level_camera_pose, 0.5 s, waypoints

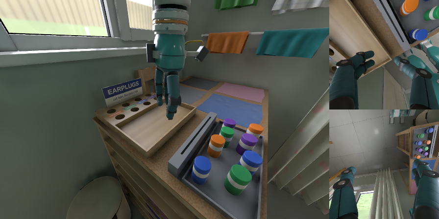R 418 -188 -60, 0 100 0, -70 0 72, 126, tips 0 -75 146, 12 74 147, -12 74 147. L 6 135 236, -2 100 1, 22 2 -98, 44, tips 0 31 145, 12 -30 146, -12 -29 146. Base. Head 46 31. Camera 277, 0 52 85, 100 0 0
R604453235500600500430500572126t500500500i500500500m500500500 L501534309498600501522502402044t500500500i500500500m500500500 B500500500 E500500

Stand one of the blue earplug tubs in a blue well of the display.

L519538285500600499496499400044m500499500
